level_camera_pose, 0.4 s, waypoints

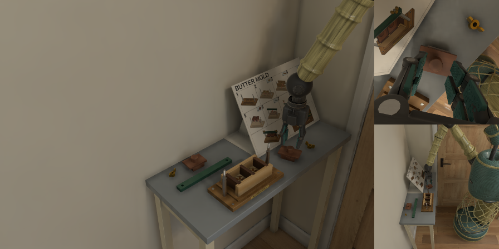R 359 724 1010, 1 100 1, 85 0 -52, 44. Camera 805, -3 53 85, 100 6 0
R590681502501600501585500448044

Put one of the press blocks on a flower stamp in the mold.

R589690502500600501586500448044
